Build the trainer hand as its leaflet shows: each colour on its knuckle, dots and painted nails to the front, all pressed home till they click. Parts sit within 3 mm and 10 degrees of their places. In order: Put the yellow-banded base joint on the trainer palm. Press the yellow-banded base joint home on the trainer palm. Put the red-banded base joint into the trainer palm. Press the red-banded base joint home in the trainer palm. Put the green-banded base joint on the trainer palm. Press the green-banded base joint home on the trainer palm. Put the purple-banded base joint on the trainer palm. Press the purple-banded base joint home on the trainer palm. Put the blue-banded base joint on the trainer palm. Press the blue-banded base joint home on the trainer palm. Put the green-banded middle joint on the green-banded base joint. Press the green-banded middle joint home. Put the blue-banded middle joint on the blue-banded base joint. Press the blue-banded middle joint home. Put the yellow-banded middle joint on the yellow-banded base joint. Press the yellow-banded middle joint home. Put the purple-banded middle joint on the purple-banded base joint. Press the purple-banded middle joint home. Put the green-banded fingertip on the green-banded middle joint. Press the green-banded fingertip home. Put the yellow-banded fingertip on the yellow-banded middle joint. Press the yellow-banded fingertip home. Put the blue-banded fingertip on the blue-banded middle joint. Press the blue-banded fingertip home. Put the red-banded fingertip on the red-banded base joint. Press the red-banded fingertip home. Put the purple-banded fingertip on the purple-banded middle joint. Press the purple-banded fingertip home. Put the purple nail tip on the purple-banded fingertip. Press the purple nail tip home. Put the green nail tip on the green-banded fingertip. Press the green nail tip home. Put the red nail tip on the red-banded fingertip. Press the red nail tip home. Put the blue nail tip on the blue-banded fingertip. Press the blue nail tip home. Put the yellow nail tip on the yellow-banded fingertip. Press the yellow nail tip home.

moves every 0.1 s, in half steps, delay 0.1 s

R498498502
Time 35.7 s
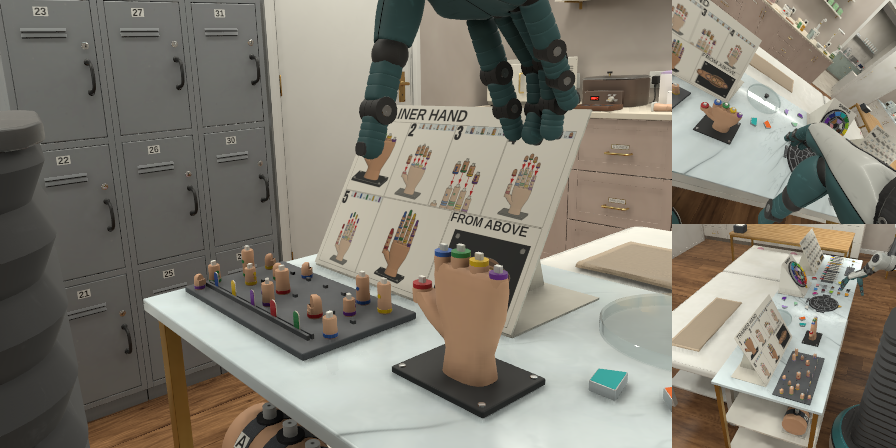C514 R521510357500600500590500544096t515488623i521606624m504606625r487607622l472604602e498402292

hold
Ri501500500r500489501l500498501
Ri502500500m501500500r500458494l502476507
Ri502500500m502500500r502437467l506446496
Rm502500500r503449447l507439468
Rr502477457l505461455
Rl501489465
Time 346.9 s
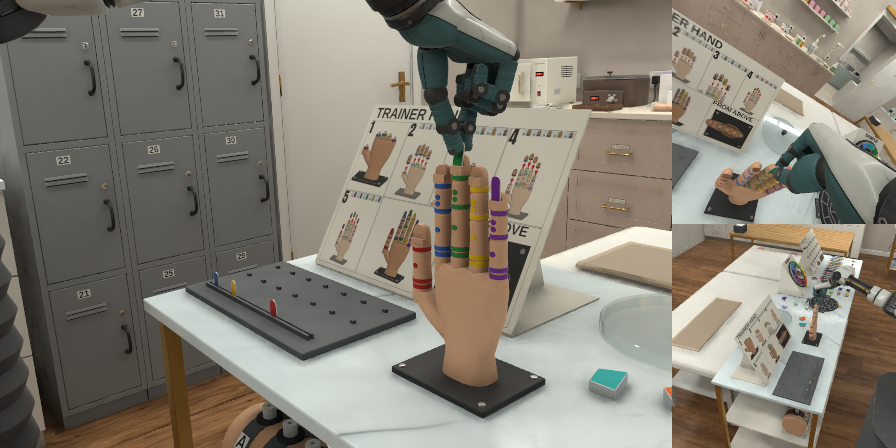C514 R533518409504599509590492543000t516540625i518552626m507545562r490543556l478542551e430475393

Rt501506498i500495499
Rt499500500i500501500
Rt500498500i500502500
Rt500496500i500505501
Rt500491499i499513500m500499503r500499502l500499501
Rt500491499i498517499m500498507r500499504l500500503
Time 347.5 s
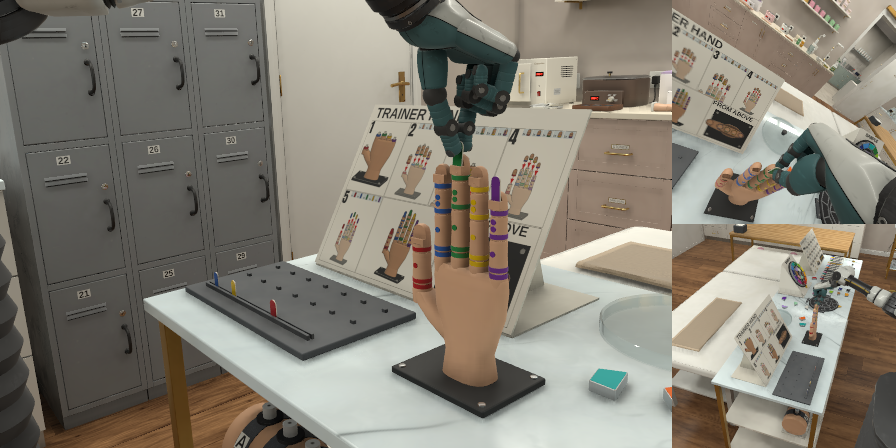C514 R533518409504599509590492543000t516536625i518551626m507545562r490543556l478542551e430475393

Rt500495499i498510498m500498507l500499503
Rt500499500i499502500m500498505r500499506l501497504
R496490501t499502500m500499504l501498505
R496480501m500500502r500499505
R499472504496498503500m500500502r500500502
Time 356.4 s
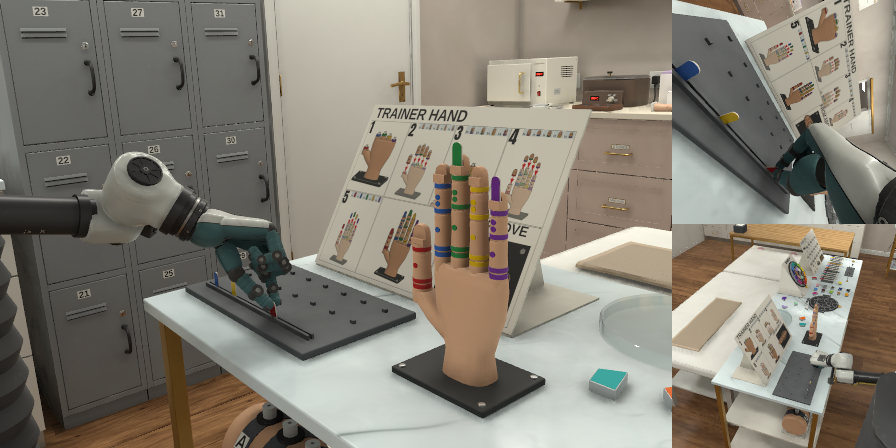C514 R479572450540586468581483556000t515539624i517551625m506544571r490541563l479539557e372521414

Rm500500497r500500497l500500498
R500494502m500500497r500500497l500500498
R500486502
R498476502m500500497r500501497l500501498
R498466502
R498460502m501500497l500501498
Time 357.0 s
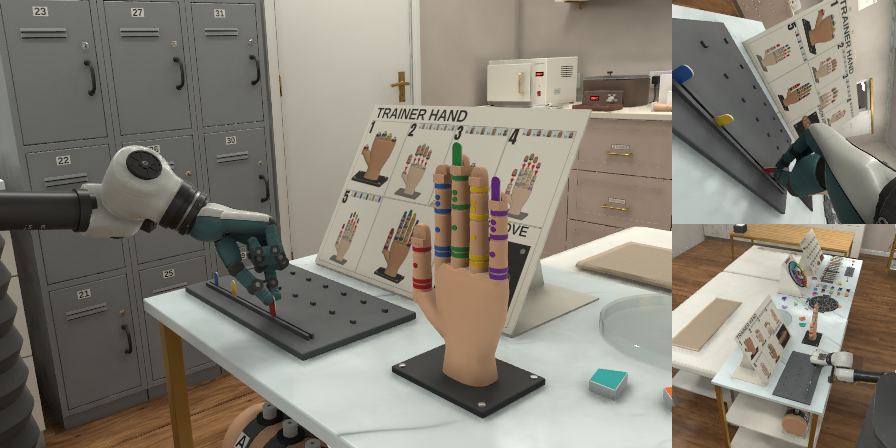C514 R479569450540586468581483556000t515539624i517551625m506544565r490541558l479540553e372520413

R500456502
R500464500m500501498r500501499l500501499
R500478500
hold
hold
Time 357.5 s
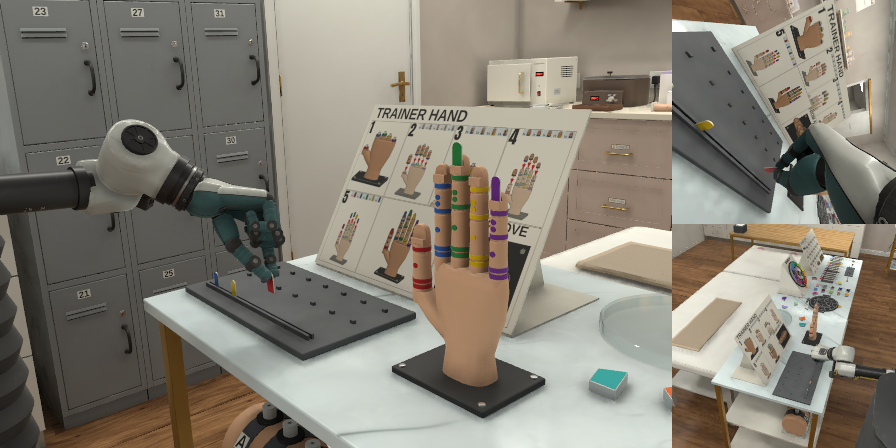C514 R479561450540586468581483556000t515539624i517551625m506545563r490542556l478541551e372520411

hold
R511480496
R526460487
R546438474
R560432463498502500500
R572422455
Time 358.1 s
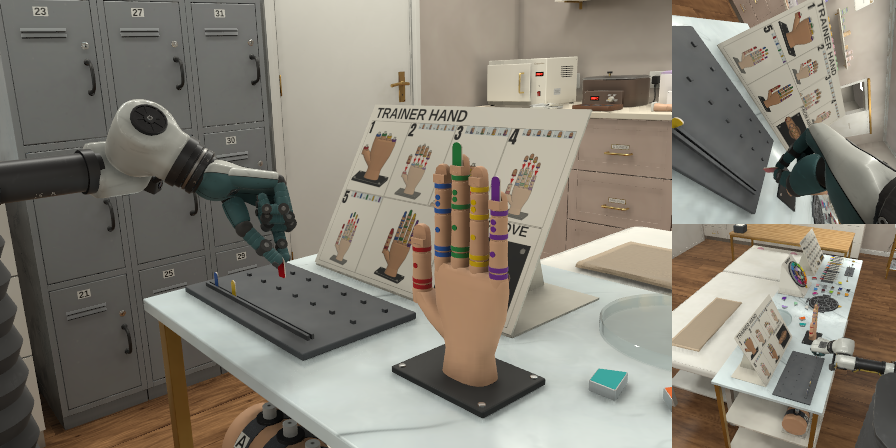C514 R484554446540586468581483556000t515539624i517551625m506545562r490542556l478541551e377518407

R578420452496504501500
R582418451
R584422450
R585428446498502500500t502511497r499501499
R587438444
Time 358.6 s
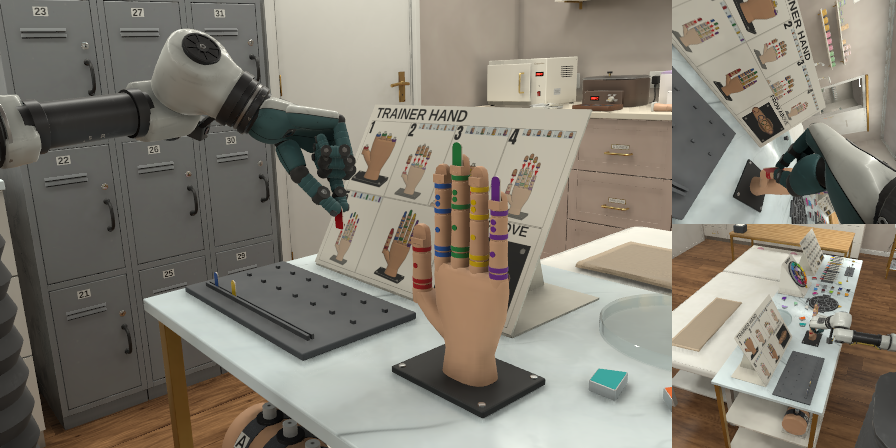C514 R504536434539585466582484555000t515539624i517551625m506545562r490542556l478541551e398505393

R581458449498502500500
R571480455498502500500
R549500470
R533508479
R514508491
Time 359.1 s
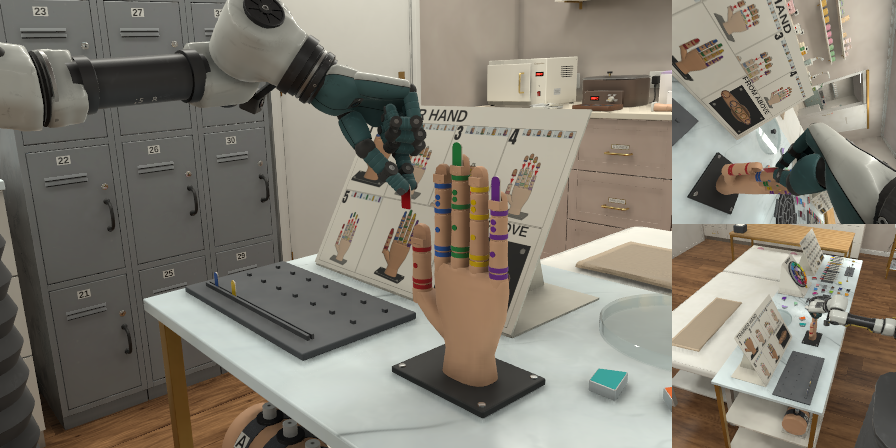C514 R521530422537585464583486553000t515539625i517551625m506545562r489543556l478542551e411496391

R505504497
hold
hold
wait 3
R496498503
hold
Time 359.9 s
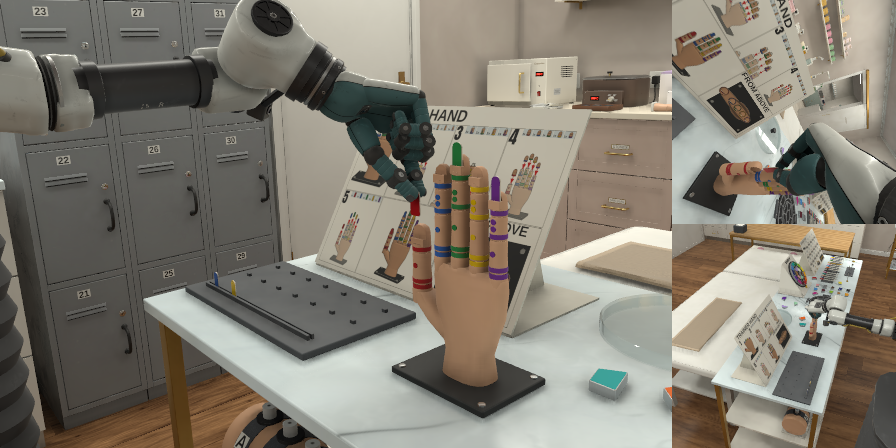C514 R523531422538585464583486553000t515539625i517551625m506545562r489543556l478542551e412497393

hold
hold
Rt502512496i501491497
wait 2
R498502500496500501500
R498510498494498501500
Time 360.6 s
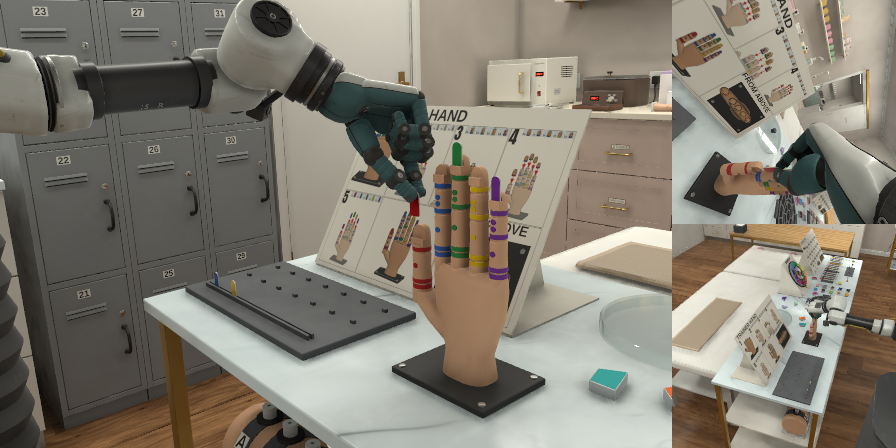C514 R523531422538585464583486553000t515539625i517551625m506545562r489543556l478542551e412497393

R498518498
R500522500
R500518502
R501510504
R503502505
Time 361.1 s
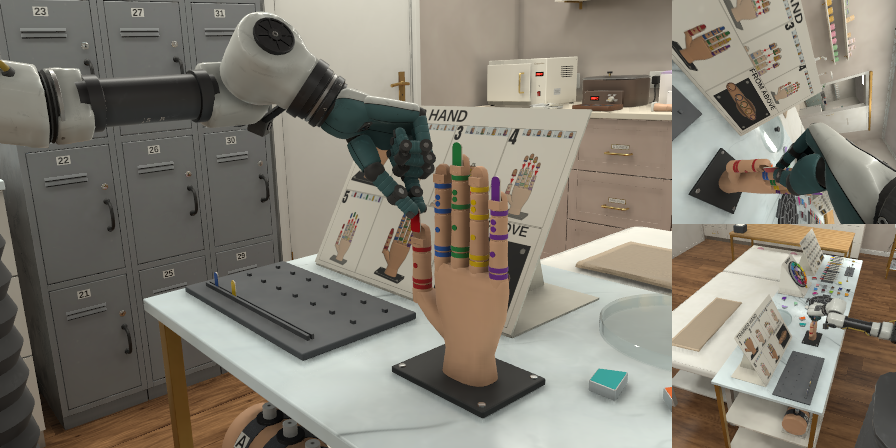C514 R523536421538585462583487554000t515539625i517551625m506545562r489543556l478542551e411499396

R503500504
R501502504
R498506502
R496506501
R496504499
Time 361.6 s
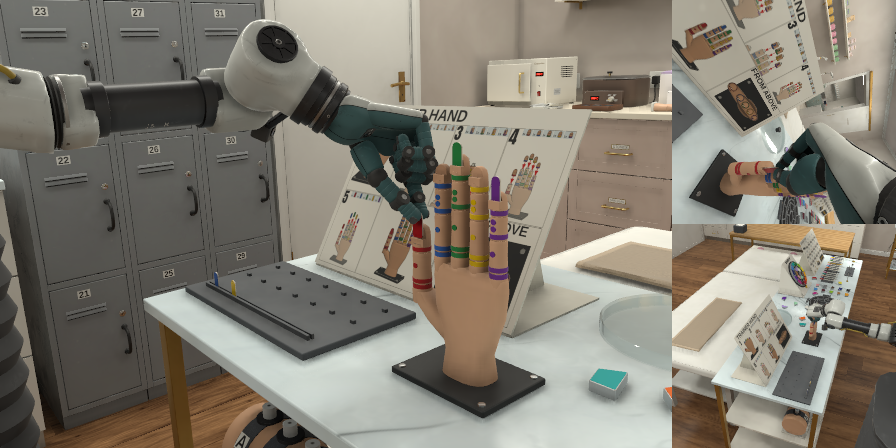C514 R524538422538585462583487555000t515539625i517551625m506545562r489543556l478542551e411500398

hold
R498500500
hold
hold
hold
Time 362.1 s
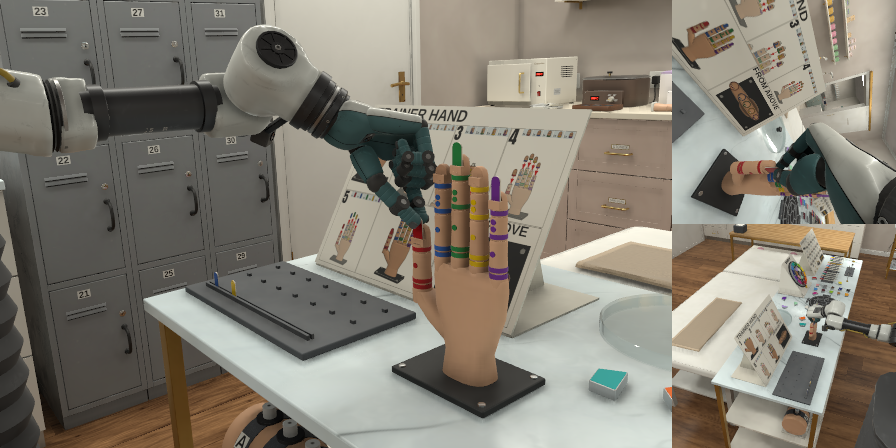C514 R523539422538585462583487555000t515539625i517551625m506545562r489543556l478542551e411501398

Rt502506498i501496498
Rt500499500i500501500
Rt500498500i500502501
Rt500496500i499505501
Rt500491500i498514501m500499503r500499502l500499501
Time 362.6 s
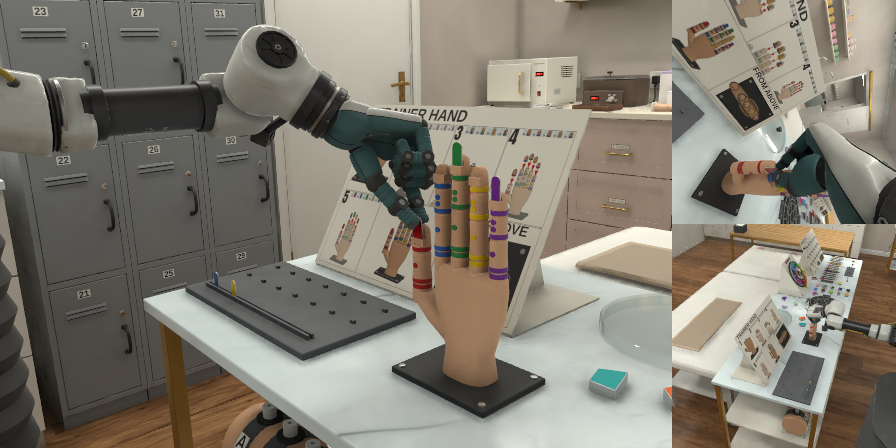C514 R523539422538585462583487555000t515536625i517551626m506545562r489543556l478542551e411501398

Rt500490499i497519500m500499506r501497503l501497503
Rt500497499i498515499r500498506l501498505
Rt500501500i500503499r500499504
Ri500496499m500500502l500500502
Rm500500502r500501504l500500502
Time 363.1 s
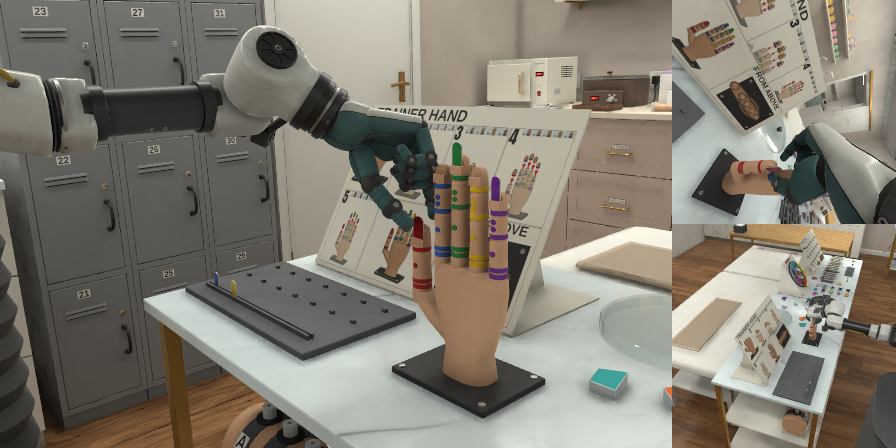C514 R523539422538585462583487554010t515530624i515567626m506543568r490540561l479539556e411501398

Rt500501500i500497500m500500502
Rm500500502r500500502
R498490502m500500502r500500502l501500502
R499476504m500500502r500499501
R501472504503496505500m500500502
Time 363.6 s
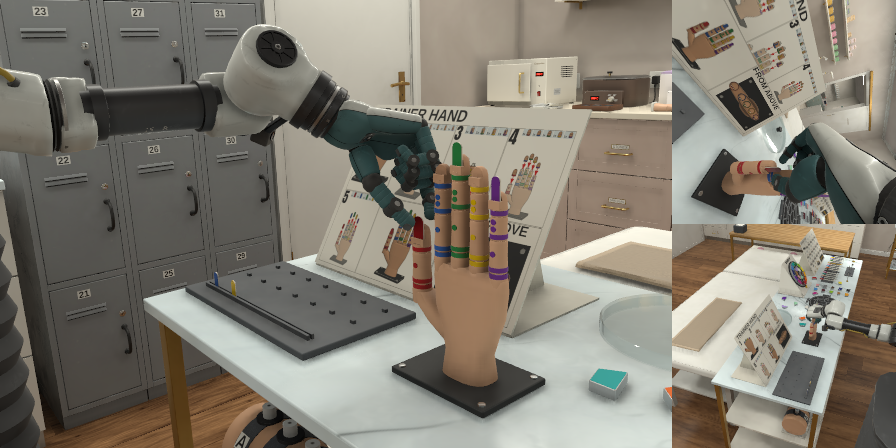C514 R523538422538585462583487555007t515531625i515563625m506543571r490541565l479539558e411500398

R503478504509488514500m500500502l500500501
R504486501515482524500m500500502
R504490501516480527500
R507492503516480527500
R505494505514480530500
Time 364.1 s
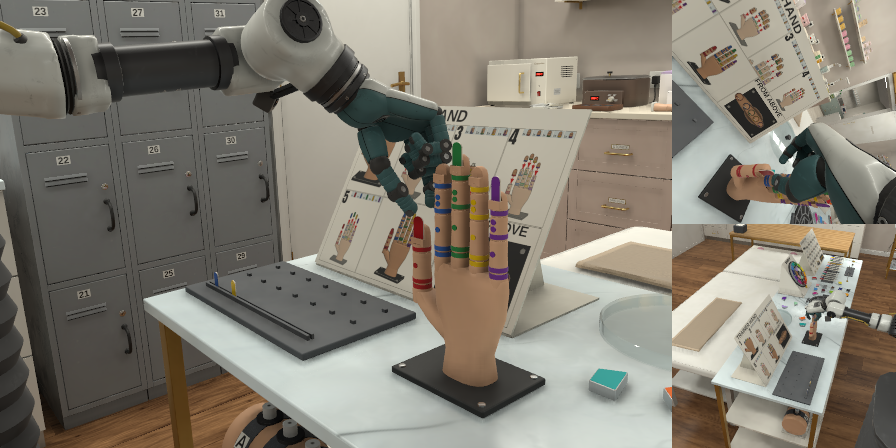C514 R524535422528593474578495563007t515531625i515563625m507543574r490540566l479539559e416494394

R505494505514480530500
R505494505512480530500
R507494505512482528500
R507496505510482531500
R505496505508482527500
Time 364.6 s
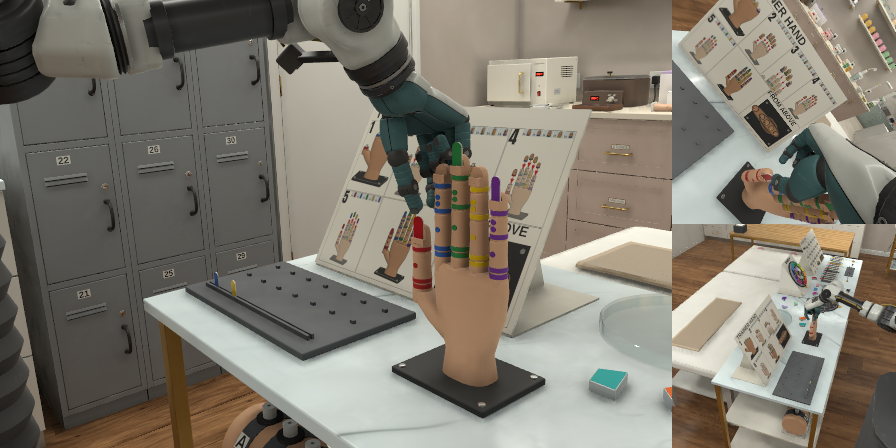C514 R526535424507599487566505575007t515531625i515563625m507543574r490540566l479539559e427487401

R501496506507484523500
R497498507503490514500
R495500505501496506500
R494504501
R493504497
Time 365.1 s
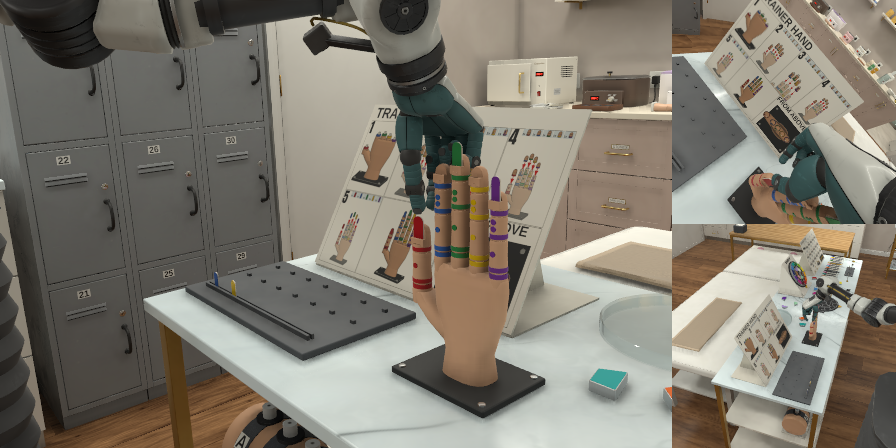C514 R526536425494599491558510581007t515531625i515563625m507543574r490540566l479539559e438480414

R496506499
R496508501
R496512503
R494518501
R494520501
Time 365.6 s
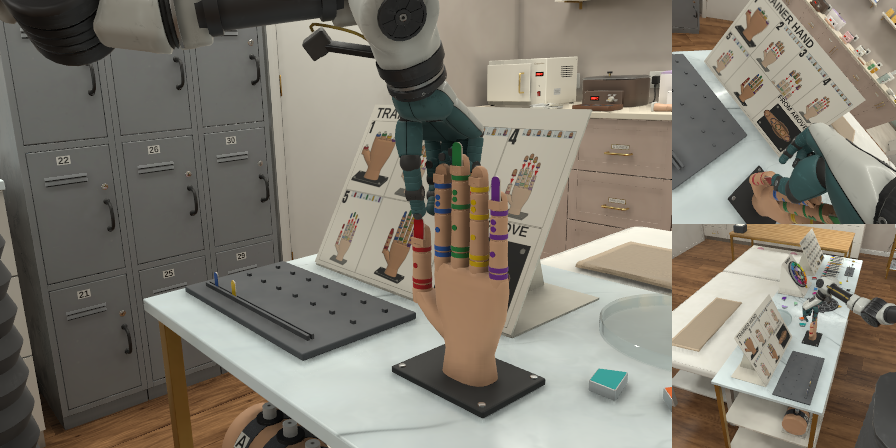C514 R526537425495599491558510581007t515530624i515563625m507543574r490540566l479539559e438480415

R494520501
hold
hold
R495512503
R495504503t501500501
R495492503
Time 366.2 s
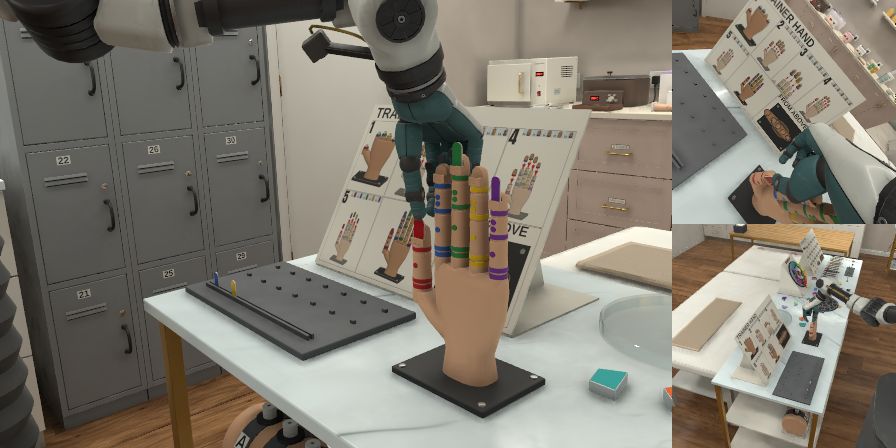C514 R526537424495599491558511581006t515531624i515563625m507543574r490540566l479539559e439479416

R493480506
R481468516502502500500
R461464528502504500500
R437484543506508501500
R420508559508512500500t500500499
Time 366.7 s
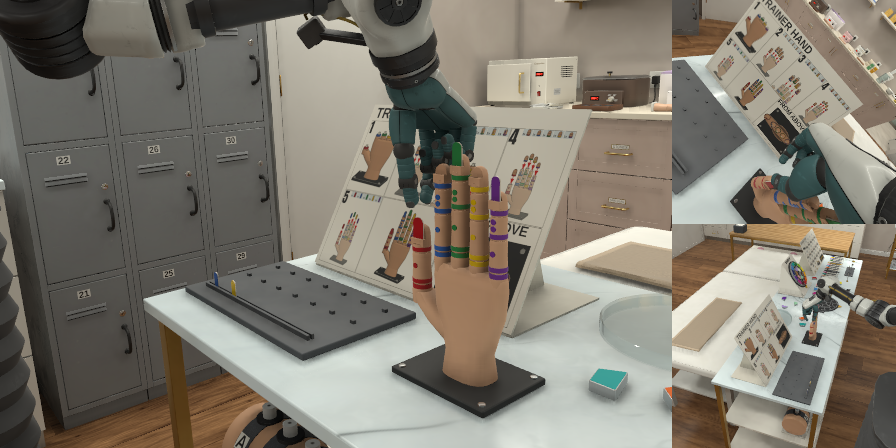C514 R524533427494599491559510580006t515531625i515563625m507543574r490540566l479539559e434483409

R411528567511516502500
R408536572513518502500
R410540571513518502500
R410540571513518502500
R412540571513516502500
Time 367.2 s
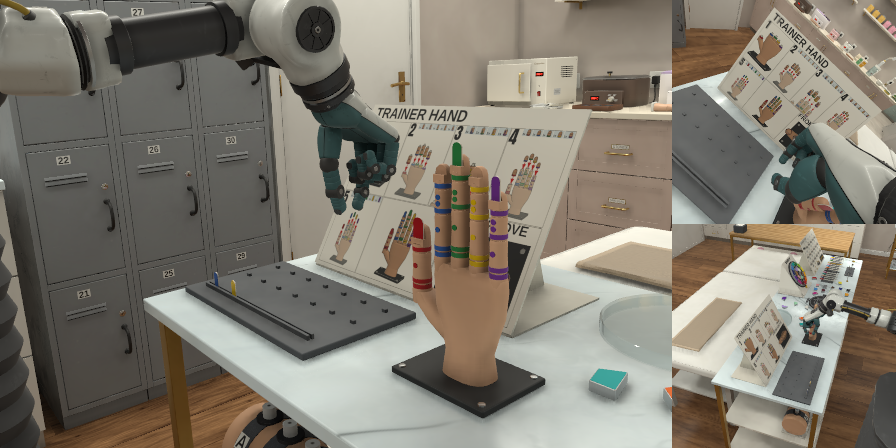C514 R503540443493600500569505572006t515531624i515563625m507543574r490540566l479539559e417492393

R412540571513516502500
R410542571512516500500
R412540569510518500500
R412540569510518500500
R414540570510516500500
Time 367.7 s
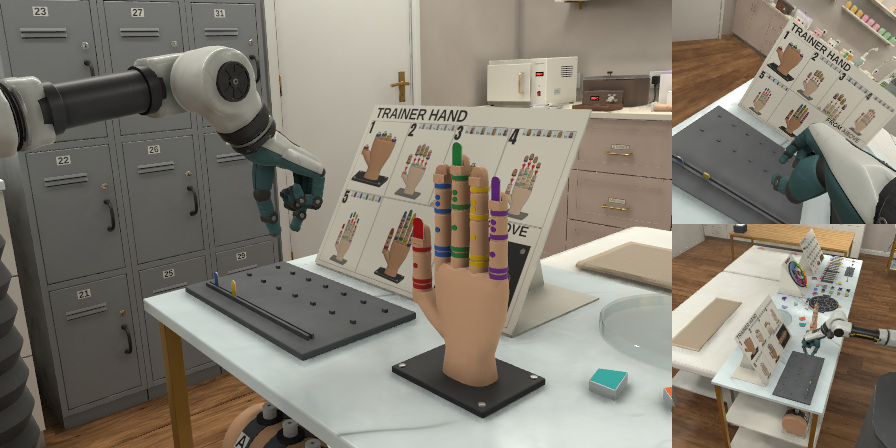C514 R482550460494599511579498562006t515531624i515563625m507543574r490540566l479539559e400505395

R410542571512516498500
R412542571512516498500
R422540561510516498500
R435536552508512498500
R455530538504508499500
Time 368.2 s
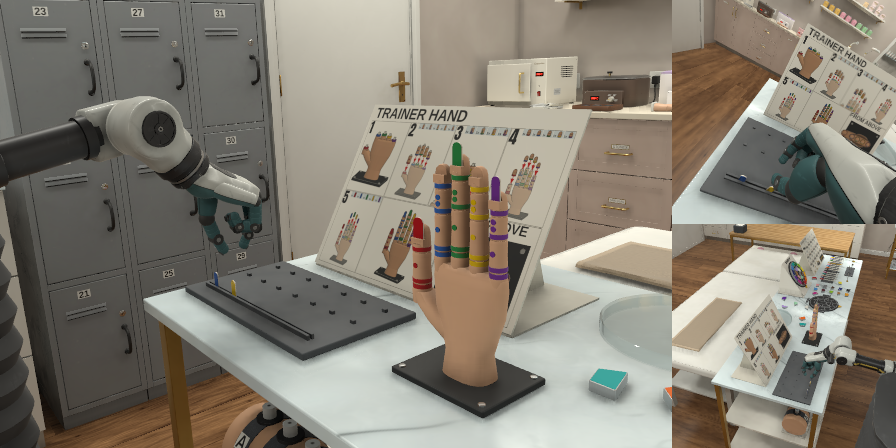C514 R461560477497598521586492550006t515531624i515563625m507543574r490540566l479539559e374520412

R470524524502504500500
R484516513
R493510507
hold
hold
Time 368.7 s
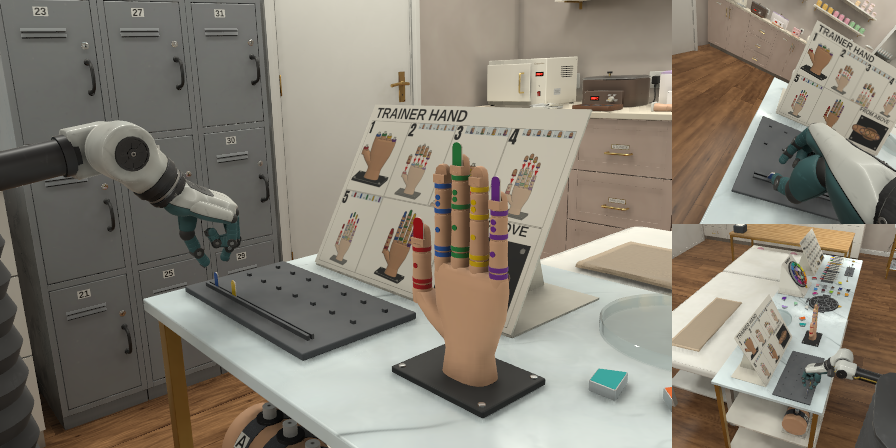C514 R454566482499597523588490546006t515531624i515563625m507543574r490540566l479539559e364522421

R498498502
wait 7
R500498502
hold
hold
R500506502
R500516502500502500500
R500522502
R500524500
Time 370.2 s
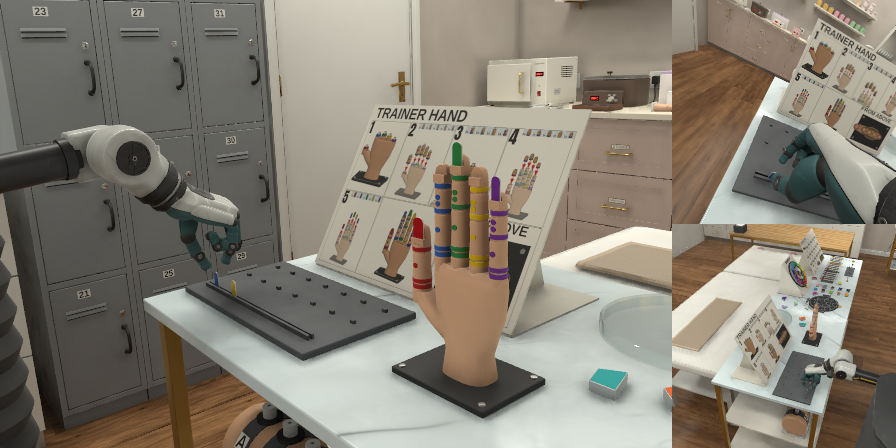C514 R455568483499597523588490546006t515531624i515563625m507543574r490540566l479539559e364522421

R500516500
R498510500498500500500
R498504502
hold
R500498502
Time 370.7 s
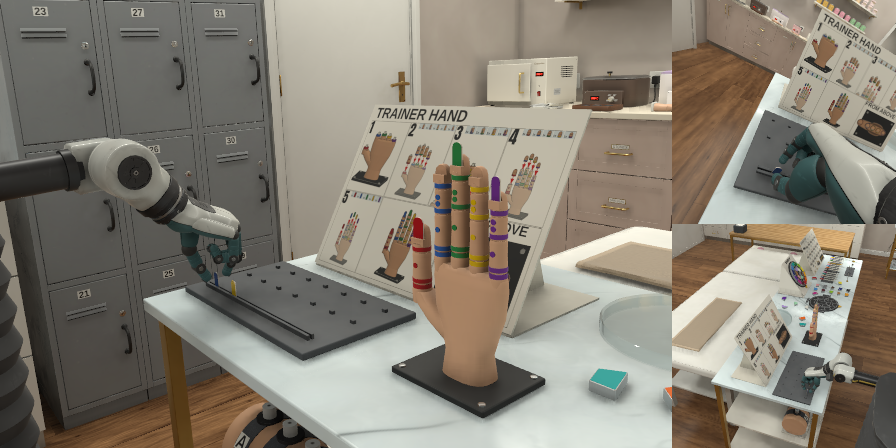C514 R454572482498597523589491545006t515531624i515563625m507543574r490540566l479539559e364522422

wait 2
Rt500504500i501495500
hold
Ri501495500
Rt499503500i500495500
Rt499503500i500495500
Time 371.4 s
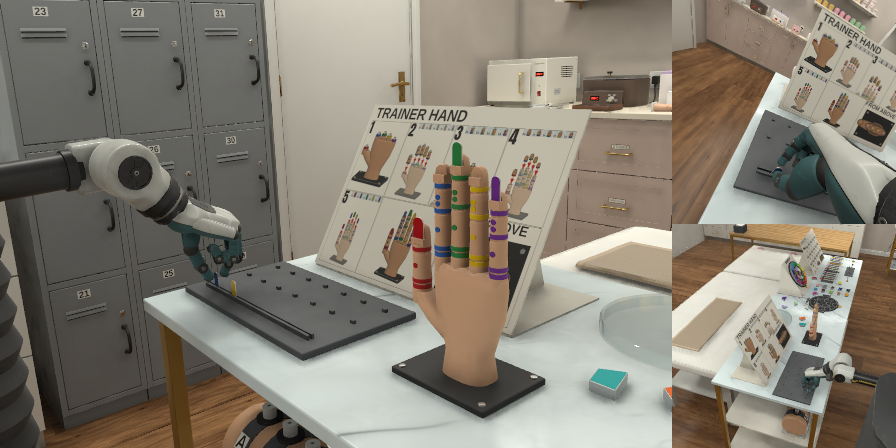C514 R455572482498597523589491545001t516535624i516558626m507543574r490540566l479539559e364522422

Rt499503500i500495500
Rt500504500i501495499
Rt500504500
Rt501500500
Rt501504498i501494498m500500499r500500499l500500499
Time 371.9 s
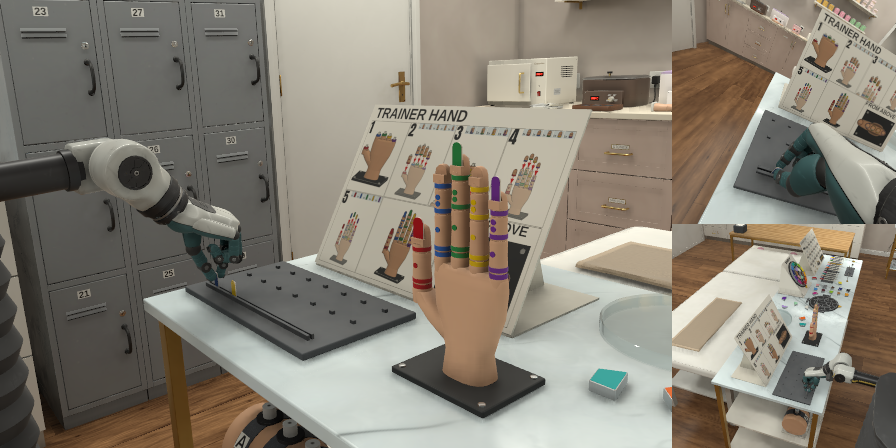C514 R455572482498597523589491545000t515538624i517552626m507543574r490540566l479539559e364522422

Rt501508497i501490497m500500497r500500497l501500497
Rt501510497
Rm500500497r500500497l501501497
Ri502491497m500500497r500500497l501501497
Ri502490496m500500497
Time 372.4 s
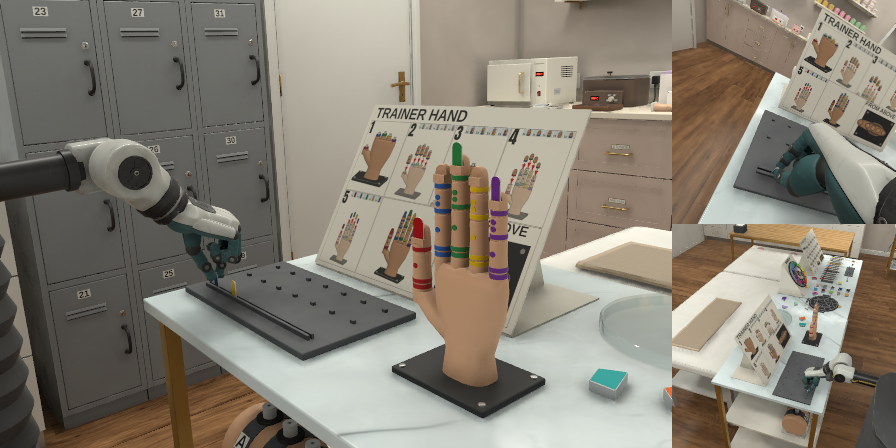C514 R455572482498597523589491545000t515539624i517551626m507543571r490540563l479539556e364522422

Rt501509497m500500497r500500497l500500498
R500490502
R498482502m500500497r500501497l500500498
R498472502
R498464502
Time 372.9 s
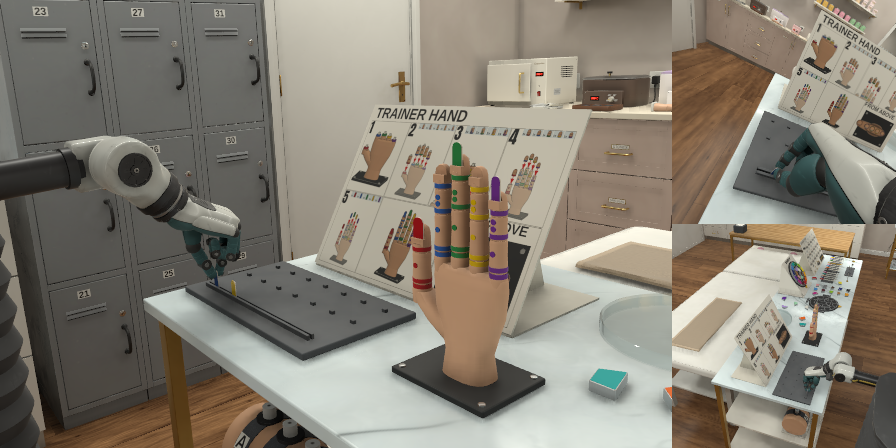C514 R455570483499597523589491545000t515539624i517551625m507543567r490540559l479540553e364522422

R500458502i501491497m500501498r500501499l500501499
R500458502
R500472502
R498486502m500501499r499501499l500501499
hold
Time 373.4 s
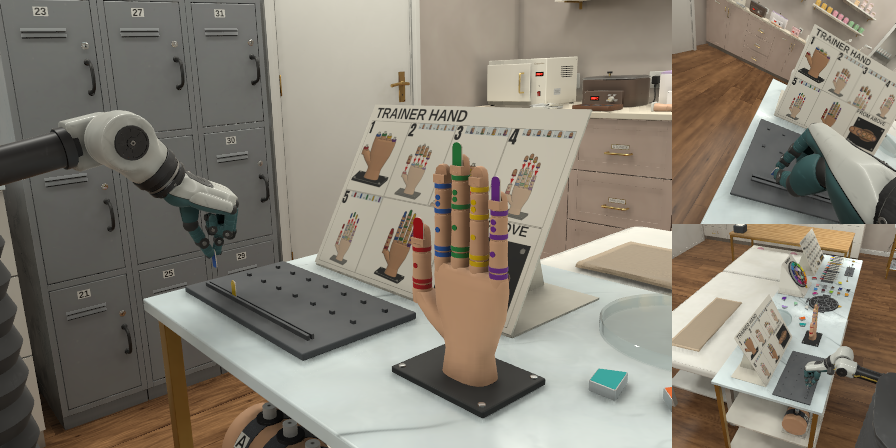C514 R455562482499597523589491545000t515539624i517551626m507544564r490541557l478541552e365522421

hold
R500498502
R504486499
R511468496
R528450488
R549442480500498500500
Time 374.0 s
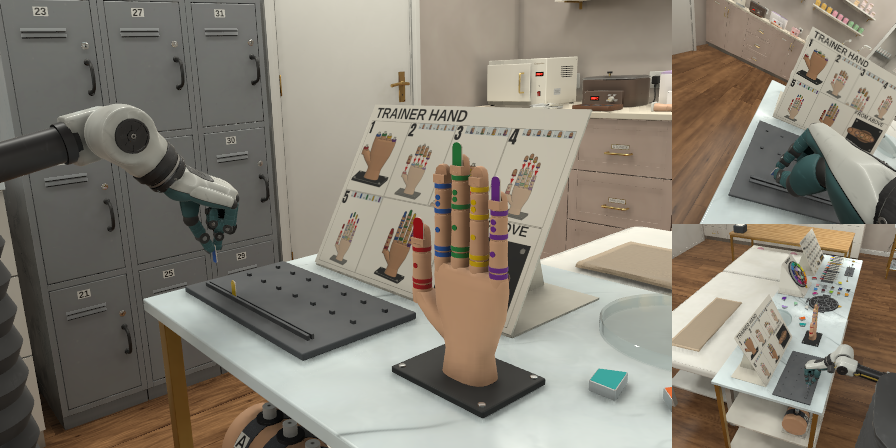C514 R455559482499597523589491545000t515539624i517551626m507545563r490542556l478542551e366522420

R571442469500498502500
R586448462500496502500
R595452456
R599452454
R596454452500498500500
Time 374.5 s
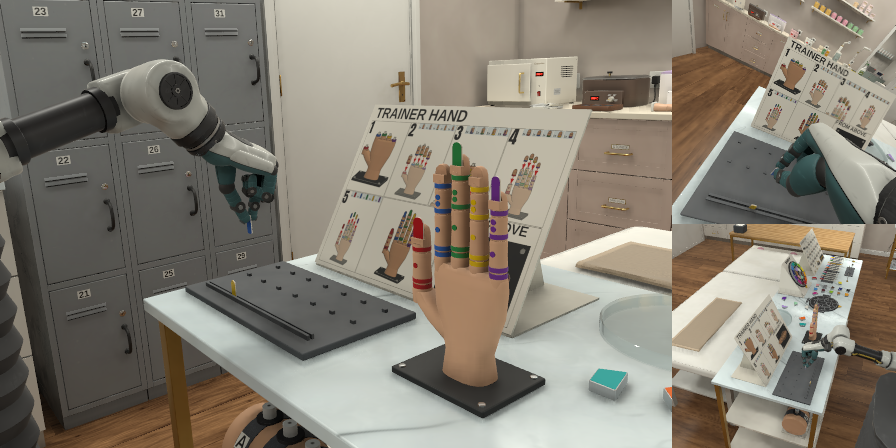C514 R473547474497597523588491547000t515539624i517551626m507545563r490542556l478542551e388515406

R594454448
R589452445500496500500
R588452439
R585452434500498500500
R578452431500498500500
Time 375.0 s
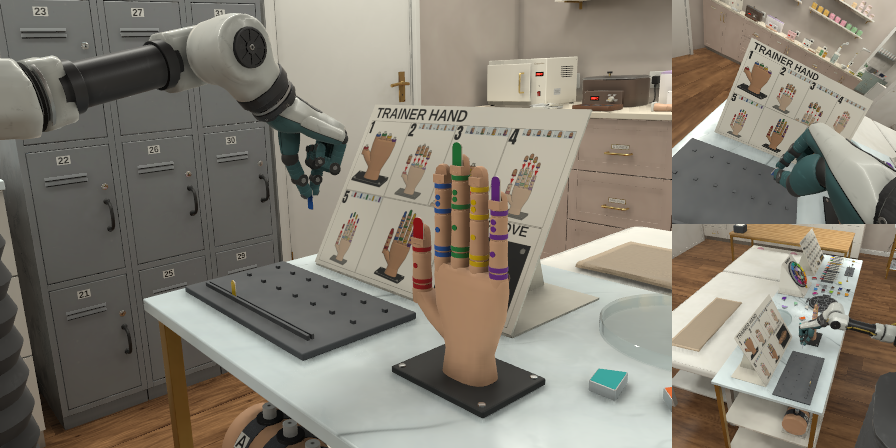C514 R496536461496597523587492549000t515539624i517551626m507545563r490542556l478542551e409499394

R575450426
R568450421500498500500
R563450416500498500500
R557450411500496500500
R551450408
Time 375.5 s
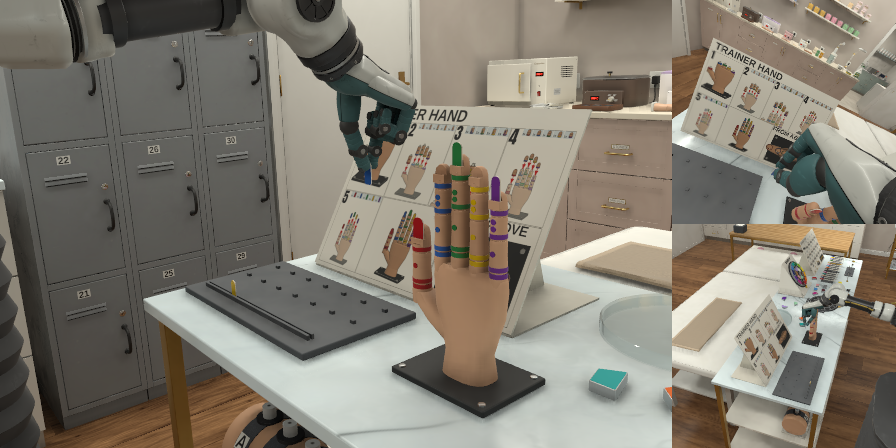C514 R514525442495597523586492551000t515539624i517551626m507545563r490542556l478542551e421484389

R548450405500498500500t502510497r500501499
R543456412500498500500
R537464423
R527476442500498500500
R518486460
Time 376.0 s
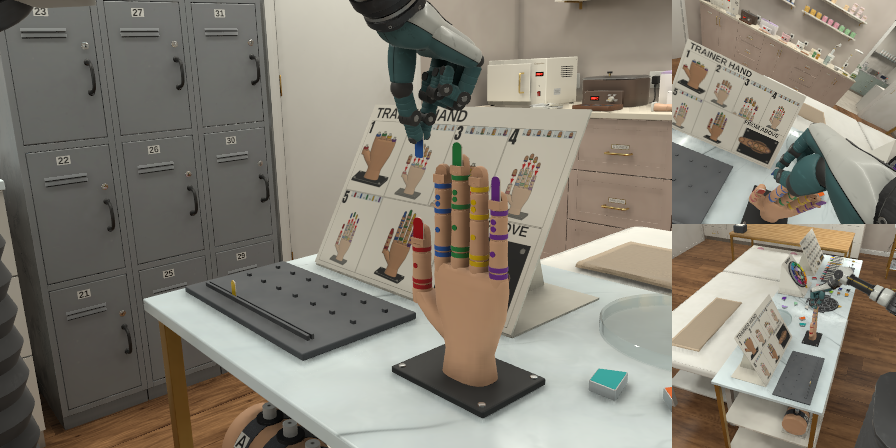C514 R526515420494597524585492553000t515539624i517551626m507545563r490543556l478542551e429474390

R509494476
R504498489
hold
R496498501
hold
